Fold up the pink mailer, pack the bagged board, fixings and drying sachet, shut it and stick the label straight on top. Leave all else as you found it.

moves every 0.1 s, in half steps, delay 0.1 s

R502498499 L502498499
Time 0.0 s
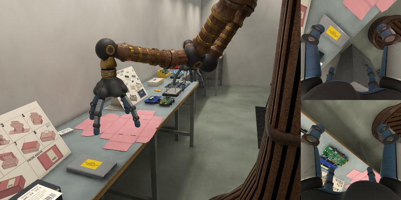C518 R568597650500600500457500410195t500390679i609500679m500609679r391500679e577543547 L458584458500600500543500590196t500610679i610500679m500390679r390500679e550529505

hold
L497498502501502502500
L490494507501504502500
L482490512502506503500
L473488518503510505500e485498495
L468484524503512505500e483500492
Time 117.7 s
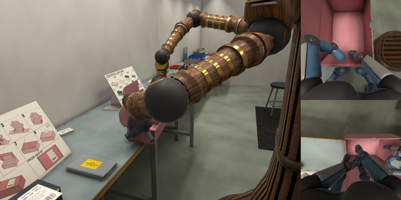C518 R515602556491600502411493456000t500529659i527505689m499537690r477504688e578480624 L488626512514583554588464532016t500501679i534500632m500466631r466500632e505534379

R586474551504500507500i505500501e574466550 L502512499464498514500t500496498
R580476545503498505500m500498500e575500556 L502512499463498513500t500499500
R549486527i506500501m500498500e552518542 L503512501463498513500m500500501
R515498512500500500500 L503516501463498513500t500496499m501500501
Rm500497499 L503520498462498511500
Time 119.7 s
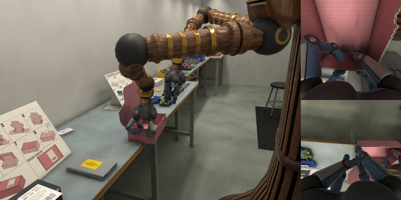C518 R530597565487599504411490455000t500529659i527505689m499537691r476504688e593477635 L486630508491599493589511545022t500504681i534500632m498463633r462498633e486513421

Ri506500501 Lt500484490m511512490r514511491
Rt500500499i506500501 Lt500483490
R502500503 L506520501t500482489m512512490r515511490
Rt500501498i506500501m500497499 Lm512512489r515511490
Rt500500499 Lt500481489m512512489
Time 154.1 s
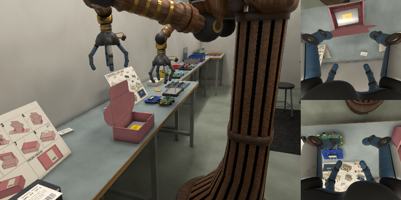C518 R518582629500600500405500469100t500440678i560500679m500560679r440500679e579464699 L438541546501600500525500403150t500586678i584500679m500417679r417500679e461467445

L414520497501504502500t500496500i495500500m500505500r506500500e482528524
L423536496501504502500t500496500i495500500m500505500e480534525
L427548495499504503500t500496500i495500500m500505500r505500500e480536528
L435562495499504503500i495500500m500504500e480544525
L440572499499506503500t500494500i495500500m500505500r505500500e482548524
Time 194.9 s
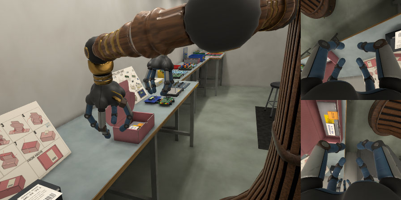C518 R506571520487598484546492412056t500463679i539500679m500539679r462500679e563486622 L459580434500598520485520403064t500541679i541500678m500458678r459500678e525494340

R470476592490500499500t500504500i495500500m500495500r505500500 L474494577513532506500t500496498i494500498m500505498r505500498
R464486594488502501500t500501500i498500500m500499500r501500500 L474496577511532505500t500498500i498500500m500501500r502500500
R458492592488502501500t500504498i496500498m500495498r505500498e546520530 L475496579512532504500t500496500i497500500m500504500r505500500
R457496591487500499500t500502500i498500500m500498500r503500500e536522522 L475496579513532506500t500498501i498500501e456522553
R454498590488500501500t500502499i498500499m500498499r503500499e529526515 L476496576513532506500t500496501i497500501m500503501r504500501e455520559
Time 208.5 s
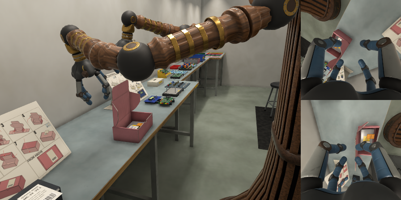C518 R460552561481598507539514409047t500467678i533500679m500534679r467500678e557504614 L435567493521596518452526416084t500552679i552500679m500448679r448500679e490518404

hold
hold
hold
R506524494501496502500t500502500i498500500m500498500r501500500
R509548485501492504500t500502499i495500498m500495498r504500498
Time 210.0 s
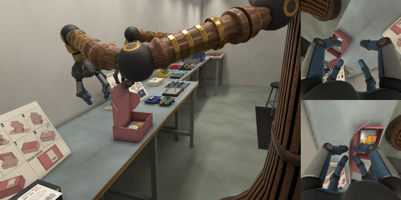C518 R461571558479597507542516411029t500475679i524500678m500524678r475500678e560515614 L435567493521596518452526416084t500552679i552500679m500448679r448500679e490518404

hold
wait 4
Rt500505500i494500500m500494500r504500501
hold
Rt500505500i494500500m500494500r505500500
Rt500505500i493500499m500494499r506500499
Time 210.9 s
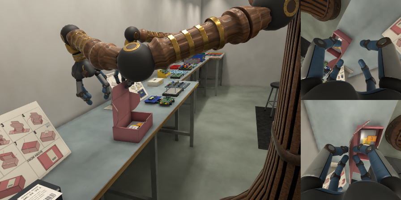C518 R461571558479597507542516411023t500479679i522500680m500521680r477500679e560515614 L435567493521596518452526416084t500552679i552500679m500448679r448500679e490518404

Rt500505500i494500499m500494499r506500499
Rt500505500i494500500m500494500r505500500
Rt500505500i495500500m500495500r505500500
Rt500501500i495500500m500495500r505500500
R503498501i499500499m500500499r506500500
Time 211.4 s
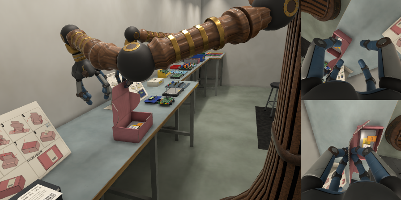C518 R461571558479597507542516411009t500485680i514500680m500514680r485500679e560515614 L435567493521596518452526416084t500552679i552500679m500448679r448500679e490518404

R503498501t500504498i495500497m500495497r504501498
Rt500508496i491500495m500491495r507501495
Rt500511494i486499492m499486492r511501492
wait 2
Rt500508496
R504498499502500503500
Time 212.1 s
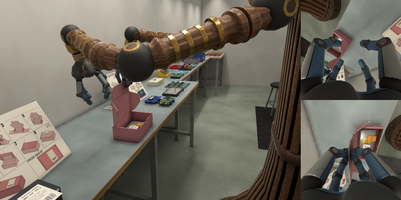C518 R461571558479597507542516411006t500487679i512500679m500512679r487499678e560515614 L435567493521596518452526416084t500552679i552500679m500448679r448500679e490518404

R511500498505500516500
R517502496510500529500
R521504496511500536500
R523506495511500536500
R523510495511500536500
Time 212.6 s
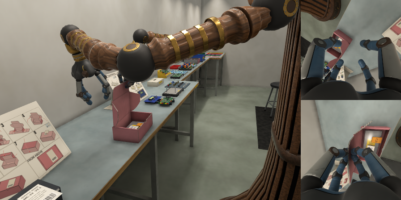C518 R463571557459590514537531413006t500486679i512501679m501512679r487499678e568520620 L435567493521596518452526416084t500552679i552500679m500448679r448500679e490518404

R520514494513500537500
R520518494513500537500
R520522494511500536500i488497494m499488494r511503494
R521526496511500536500
R518530495511500536500
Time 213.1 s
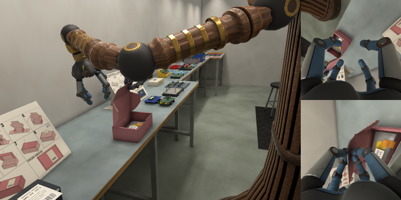C518 R468573556431569523523551417006t500486679i512500679m501512678r487498678e579530623 L435567493521596518452526416084t500552679i552500679m500448679r448500679e490518404

R515532497511500536500e531542496
R513532498513500534500
R511534498513500534500
R509534499511500536500
R509532499511500536500t500510495m500489493r510504494
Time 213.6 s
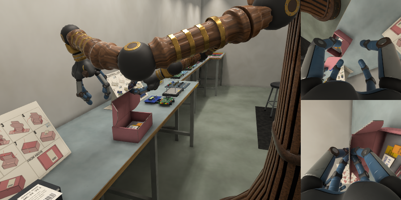C518 R471579554413539529503565424005t500486679i511500679m500511678r487498678e587542622 L435567493521596518452526416084t500552679i552500679m500448679r448500679e490518404

R507532500513502534500
R506534501513502534500
R503534501511500536500
R501534502511500536500
R499534503512500533500e491530468 L506500506499498498500
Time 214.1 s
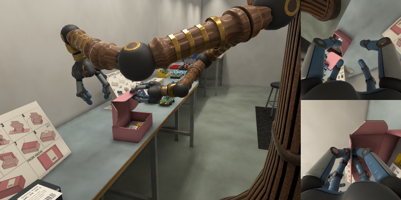C518 R472585554405504532480570432005t500487679i512500679m501512679r488499678e591553616 L435567493521596518452526416084t500552679i552500679m500448679r448500679e490518404

R495534503512500533500e483528463 L518506531498490489500
R495532503511500531500i489497493m499487492r509503495 L531512561498480479500
R507520500 L538516576496476476500t500499500i499500500m500501500r501500500
R521508496501500497500 L539516577495476474500
R527502494498500489500i488497493m499486492r509505495 L540514574497476473500e496506570
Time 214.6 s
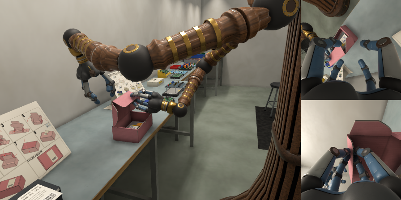C518 R472590554408478531463569438005t500487679i512500679m501512679r487499678e589558609 L441570504531593519467530410084t500552679i552500679m500448679r448500679e489520414

R526500492498500489500 L538512568498478475500
R517502496 L525508541498486487500
R504504499
L501498497
R500504500
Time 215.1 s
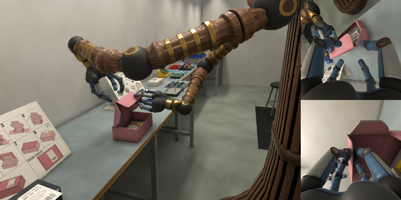C518 R477589553406484531466570437005t500487679i512501679m501512679r488499678e591557612 L448573518543587523487531406082t500551679i551500678m500449679r449500679e489523425

L502502499
Rt501508495i488496493m499485491r508505496 L505526504499498498500
L507552510496498498500
L508560512493496497500t500499500i499500500r501500500
L509554511494492494500t500497500i498500500m500503500r503500500
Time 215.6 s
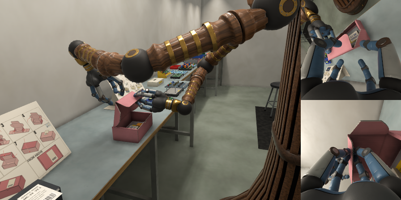C518 R477589553407484531466570437005t500487679i512500679m501512679r488499678e591557612 L449580519544587522488530405082t500551679i551500678m500449679r449500679e490526429

L513540506494488492500t500497499i497500499m500504499r504500499
L514524503497484492500t500492498i489500497m500512497r512500497
L513512501500482493500t500497500i497500500m500503500r504500500e504512492
Rr507506496 L513506498503482493500t500497501i498500501m500503501r503500501
L513502501504482495500t500503501i499500502m500500502r500500502
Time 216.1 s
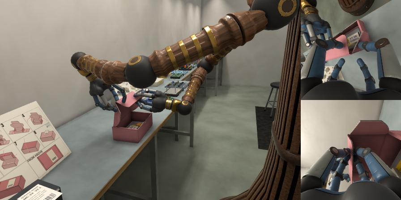C518 R477589553406484531467570437005t500487679i512500679m501512679r488499678e591558612 L452589521547584525504527404068t500544678i544500677m500457678r457500678e492532427

L513500506503484498500t500499500i498500500m500502500r502500500
Rm498484490 L513500508504486502500t500497499i494500498m500506498r506500498
L513500508503486505500t500494499i494500498m500507498r507500498
L511498502501484516500
L511498498499482524500t500496499m500504499r504500499
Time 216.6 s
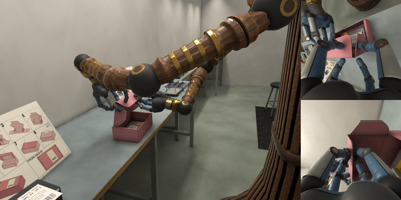C518 R477589553406484531467570437005t500487679i512500679m501512679r488499678e591558612 L454589523541584534517530406061t500543678i540500677m500462677r462500677e495538419

L509498499498488518500t500496499i497500500
Lt500497499
hold
hold
Rt501508496
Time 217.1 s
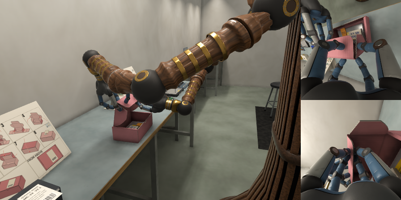C518 R476590553406484531467570437005t500487679i512500679m501512679r487499678e591558611 L454588522530588536520531407057t500541678i539500676m500464677r464500677e497539415

Rt501506497i490496494m498486492r506504497 L504504502501500502500
Rt500503499i496498498m499494497r503502499
Rt500499500i501500500m500501500r499500500
Ri501500500m500501500
Rt500498500i502500500m500502500r498500500
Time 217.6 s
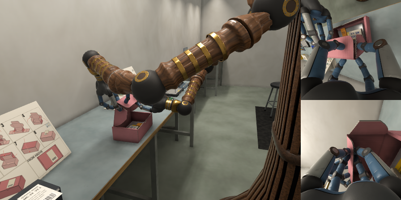C518 R476590553406484531467570437008t500486679i514501680m502513679r487499678e591558611 L455589522530588536520531407057t500540677i538500677m500464677r464500676e497540415

Rt500498499i502500499m500502499r497500500
Rt500495499i505500499m499505499r495500500
Rt500489500i511499499m499512499r489501501
Ri509499500m499510500r491501501
Rt500494501m499507501
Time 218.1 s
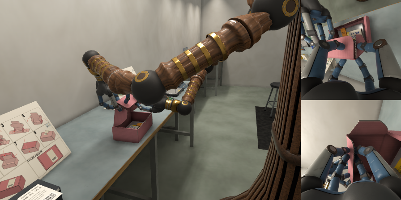C518 R476590553406484532467570437023t500478678i521500678m501520678r480499678e591558612 L455589522530588536520531407057t500540677i538500677m500464677r464500676e497540415

hold
Rt500501500
hold
hold
R522502493t500497500i503500500m500502500r497501500
R540506488t500497500
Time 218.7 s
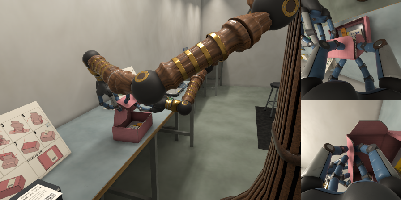C518 R478590552406484531467570437031t500475679i525500679m500525679r475500679e592558612 L455589522530588536520531407057t500540677i538500677m500464677r464500676e497540415

R546506486497500499500t500495500i505500500m500505500r495500500
R544502490496500498500t500498500i502500500m500503500r497500500
R538494496491498494500t500495500i505500500m500505500r495500500 L501502502
R533488502484496487500t500498500i503500500m500503500r497500500
R527482511478496481500t500494500i506500500m500506500r494500500
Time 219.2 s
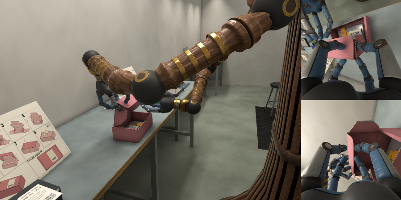C518 R489590550405493531472567431043t500469679i531500679m500531679r469500679e598558616 L454589522530588536520531407056t500540677i538500677m500464677r464500676e497540415

R523478513474494479500t500498500i503500500m500503500r497500500
R522476515472494480500t500494500i506500500m500506500r494500500
R521476517471494478500t500498500i503500500m500502500r498500500e530458545
R517476518473494477500t500494500i506500500m500506500r494500500
R514476517473494477500t500498500i502500500m500502500r497500500
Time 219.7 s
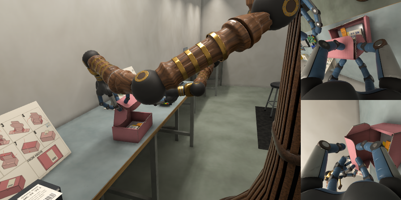C518 R494586554405517525488552416053t500464679i536500679m500536679r464500679e606551625 L454589522530588536520531407057t500540677i538500677m500464677r464500676e497540415

R511476517472496475500t500495500i505500500m500506500r494500500
R507476517473498474500t500498500i502500500m500503500r497500500
R502476518473500474500t500495500i505500500m500505500r495500500
R497476517475500473500t500498500i503500500m500502500r498500500
R493476519475502473500t500496500i504500500m500504500r496500500
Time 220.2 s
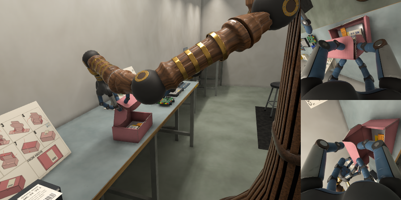C518 R495580559413547514500528404066t500457679i542500679m500543679r457500679e612536636 L454589522530588536520531407057t500540677i538500677m499464677r464500676e497540415

R490476518475502473500r498500500
R489476517476502470500t500497500i503500500m500503500r497500500
R486478519476504470500t500498500i503500500m500502500
R483478518477504472500t500498500m500502500r497500500
R482478519477504472500t500498500i503500500m500503500
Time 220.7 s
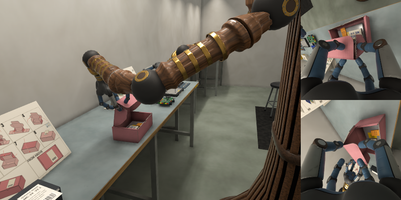C518 R492575564429570503501505400073t500454679i546500679m500546679r454500679e608521642 L454589522530588536520531407056t500540677i538500677m500464677r464500676e497540415

R481478518477504469500i502500500m500502500r498500500
R481478518477506469500t500498500i502500500m500502500r498500500
R481478518478506471500 Lt500497500i498500500m501502500r502500500
R481480518478504471500t500498500i501500500m500502500r498500500
R478482517477504469500i501500500e465464494
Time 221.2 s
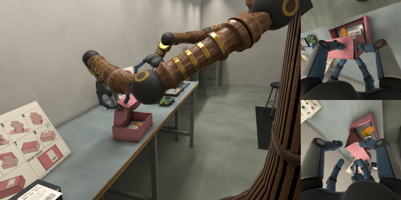C518 R487570568451587489494484401078t500451679i549500679m500549679r451500679e601507643 L454589522530588536520531407056t500539678i538500677m499464677r466500676e497540415

R477486515477506469500i501500500e459474489
R474488512480508470500i501500500
R473494510482508469500
R472498509482506469500
R471500507483508468500
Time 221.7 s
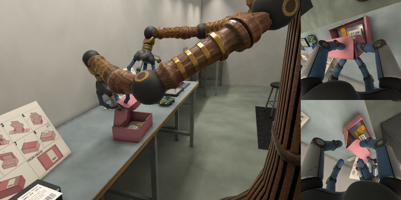C518 R480568572477594473481469407080t500450679i550500679m500550679r450500679e589503639 L454589522530588536521531407055t500539678i538500677m499464677r466500676e497540415

R471504503486508468500
R467508500486508468500e423498453
R467514500488508467500e424500447
R466516499488508467500e418504437
R467516498490508466500
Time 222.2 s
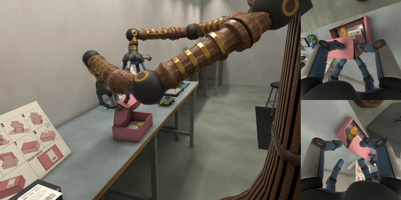C518 R471571572505592461463465414080t500450679i550500679m500550679r450500679e569503626 L454589522530588536521531407055t500539678i538500677m499465677r466500676e497540415

R470514498492508469500
R482510498495506482500
hold
R504498502501500502500
R504496502
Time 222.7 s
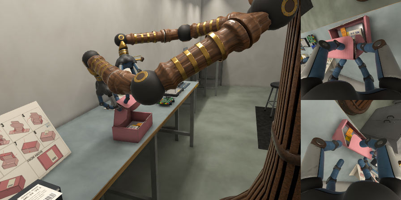C518 R467573571517588456454468417080t500450679i550500679m500550679r450500679e559504616 L454589522530588536521531407055t500539678i538500677m499465677r466500676e497540414

hold
R502504499
R498528497500502493500
R496552493498504487500
R497560488500504486500
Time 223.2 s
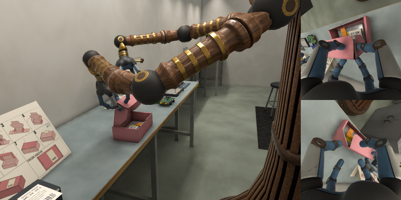C518 R466579571521587456452470418080t500450679i550500679m500550679r450500679e556507612 L454589522530588536520531407055t500539678i538500677m500465677r466500676e497540414

R501554487500508486500t500502500i498500500m500498500r502500500e464522449
R505536489499512488500t500504498i494500498m500493498r506500498e478516467
R511522491497516492500t500502500i498500500m500497500r502500500e491518487
R512512492496518493500t500503499i496500499m500496499r503500499
R513506494495518496500t500507498i489500497m500490497r510500497
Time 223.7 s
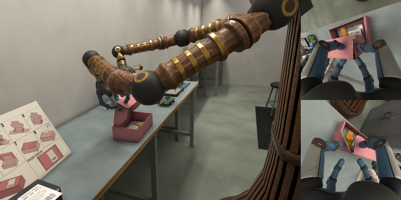C518 R467588568525584452441474424073t500453678i547500678m500546678r453500678e553511607 L454589522530588536520531407055t500539678i538499677m500465677r466500676e497540414

R511502491494518499500t500503501i496500501m500497501r503500501
R507500488497516502500t500502501i498500501m500497501r502500501
R506500487499514503500t500496501i500500502m500500502r500500502
R507498488502516506500t500501499i497500499m500497499r502500499
R508498490509516513500t500504499i494500498m500494498r506500498
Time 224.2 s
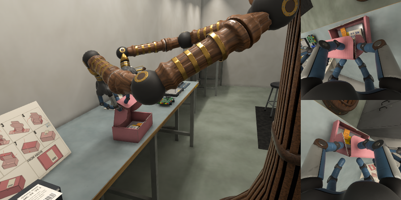C518 R468589565515583447429472436066t500455678i541500679m500540679r458500678e561515615 L454589522530588536520531407055t500539678i538500677m500465677r466500676e497540414

R509498496515516519500t500506499i494500498m500494498e540492543
R508496497512510514500r504500499
Rt500503499i496500499m500497499r503500499 Lt500496499i496500499m500503499r502500500
Rt500503499
Ri496500499m500498499r502500500
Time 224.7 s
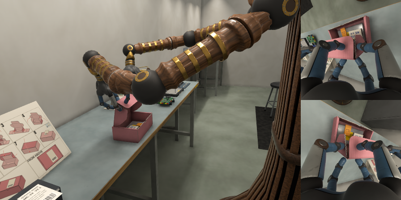C518 R469589565504588453427470439056t500459678i537500677m500535677r464500676e568514622 L454589522530588536520531407053t500538678i537499677m499465677r467500676e497540415

hold
hold
R516506492504502514500t500503500 L521508496505502516500
R531512485510502527500 L539514491510504529500
R538512482512502533500m500498500r501500500 L547516488511502536500i497501500m502503500r501500500e544548435
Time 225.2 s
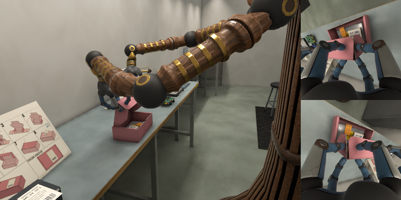C518 R471590563495590456429466438054t500461678i536499677m500534676r465500677e574515627 L458591522520590539516536408052t500537677i536499677m497465677r468500676e501545408

R538514485510502534500t500503499i496501499m500498500r502500500 L544518487511502536500
R534516487509500532500m500498500e563516533 L542522487513502534500
R533518488511500531500t500504499e556514527 L538526489513500534500
R530520487511500531500i496501499e555522521 L536530489513500534500
R528522488511500531500m500499500r501500500e557530517 L534532490511502536500
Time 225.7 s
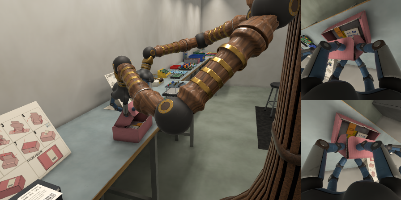C518 R479595560470589465441454434051t500461678i535500677m500532676r467500676e589518635 L466595519493587549503549413051t500537678i535499677m497466677r469500676e514556395

R528524488511500531500t500505499e555538511 L531534492511502536500
R527524490511500531500m500499500e558548505 L528534491512500533500
R524526489510500529500i497500500m500499500r501500500e558558497 L523536492512500533500m504503499
R521526491510502529500t500505498i497500500m500498500r502500500e558564490 L522538493510500534500
R519528492510502529500i497500500 L520538494509500532500
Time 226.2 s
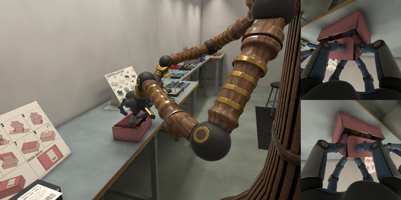C518 R485602558442578474457445428049t500462678i533500677m500530676r468500676e609533637 L472604517464572559483557420051t500537677i535499677m496466677r469500676e543574383

R517528493510500529500i496500499 L516536495510500529500
R514530493510500529500t500505499m500499500 L511524498506500520500
R513530494509502525500i496501499
R508520494505502516500m500499500r501500500
Rt500504499 Lt500495499i496499499m502502500r501500500
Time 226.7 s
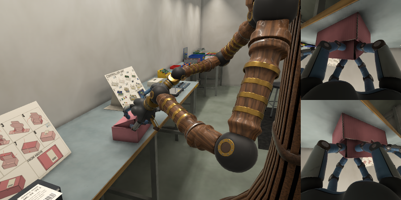C518 R488608557425563480471442424046t500464678i530501676m498530676r470500676e626552630 L474609516454563562475558422051t500538678i535501677m498467677r469500676e553579380

Rt500502499i499499500m502499500r499500500 Lm501501500
Rt500501500i501499501m502501501r498500501
Ri502499501m502502501r497500501 Lm500501500
R501504502t500499500i503500501m502503501r497500501 L503498501499500498500t500497499i497499499
R505504504504506488500i504500501m502504501r496500501 L503498498491496494500t500499500i499500500
